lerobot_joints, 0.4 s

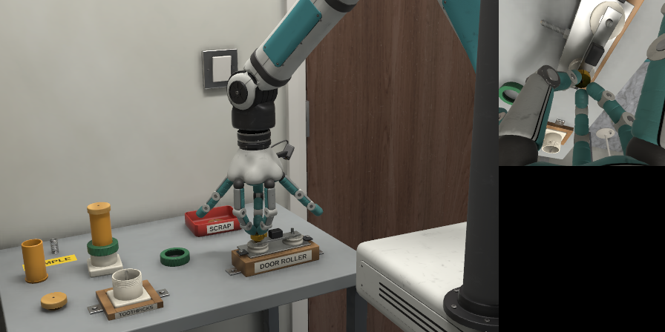R joints -29 21 113 0 46 -125, 482 232 84, 0 -1 -100, -90 44 0, 13, tips 0 -14 147, 112 -36 130, 8 12 146, -9 12 147, -110 -35 132. Torso joints 666. Base. Camera -524 627 499, 90 -34 -27, -36 -93 -3
{"j1.pos": -28.8, "j2.pos": 21.0, "j3.pos": 112.9, "j4.pos": -0.1, "j5.pos": 46.4, "j6.pos": -125.0, "grip.pos": 8, "thumb_x.pos": 0.0, "thumb_y.pos": -14.4, "thumb_z.pos": 146.7, "index_x.pos": 111.6, "index_y.pos": -36.1, "index_z.pos": 130.4, "middle_x.pos": 7.9, "middle_y.pos": 11.8, "middle_z.pos": 146.1, "ring_x.pos": -9.0, "ring_y.pos": 11.8, "ring_z.pos": 146.7, "little_x.pos": -110.2, "little_y.pos": -35.5, "little_z.pos": 131.7, "t1.pos": 666.0, "forward.pos": 0.0, "left.pos": 0.0, "turn_left.pos": 0.0}

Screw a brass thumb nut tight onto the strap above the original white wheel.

{"j1.pos": -28.8, "j2.pos": 21.3, "j3.pos": 113.0, "j4.pos": 0.1, "j5.pos": 45.7, "j6.pos": -166.6, "grip.pos": 8, "thumb_x.pos": 0.0, "thumb_y.pos": -13.9, "thumb_z.pos": 147.1, "index_x.pos": 113.4, "index_y.pos": -36.7, "index_z.pos": 129.3, "middle_x.pos": 7.6, "middle_y.pos": 11.5, "middle_z.pos": 146.0, "ring_x.pos": -8.8, "ring_y.pos": 12.0, "ring_z.pos": 146.9, "little_x.pos": -113.7, "little_y.pos": -36.6, "little_z.pos": 128.2, "t1.pos": 666.0, "forward.pos": -0.2, "left.pos": 0.0, "turn_left.pos": 0.0}
